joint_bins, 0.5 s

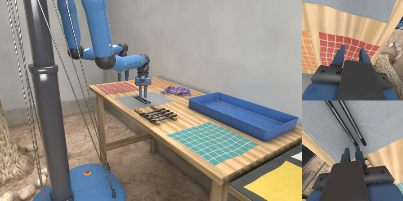R joints -25 3 87 0 -89 -44, 417 -61 53, 0 0 -100, 93 -36 0, 19. L joints 1 -3 101 0 -99 -91, 420 221 101, -1 0 -100, -100 0 1, 45. Torso joints 815. Base. Camera -265 -1200 478, 52 79 -32, 84 -54 1

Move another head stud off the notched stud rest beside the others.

156 110 152 127 122 170 60 128 128 128 128 128 128 122 128 128 128 128
